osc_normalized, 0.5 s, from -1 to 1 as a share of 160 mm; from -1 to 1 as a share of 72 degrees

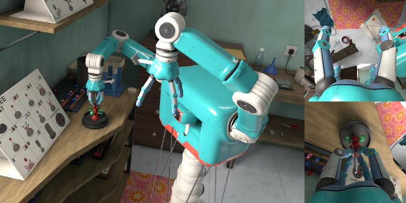R 395 -354 939, -1 0 -100, 84 55 -1, 11, tips 0 -12 123, 13 0 124, 0 13 124, -12 0 123. L 413 204 1260, 0 0 -100, 0 -100 0, 126, tips 0 73 123, 73 0 123, 0 -73 123, -73 0 123. Base. Camera 864 817 1679, -49 -72 -49, -85 51 10

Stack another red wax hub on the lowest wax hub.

[0.000, 0.000, 0.000, 0.000, 0.000, 0.000, 0.61, 0.000, -0.054, 0.006, 0.056, 0.000, 0.006, 0.000, 0.059, 0.006, -0.053, 0.000, 0.006, 0.000, 0.000, 0.000, 0.000, 0.000, 0.000, -1.00, 0.000, 0.000, 0.000, 0.000, 0.000, 0.000, 0.000, 0.000, 0.000, 0.000, 0.000, 0.000, 0.000, 0.000, 0.000]
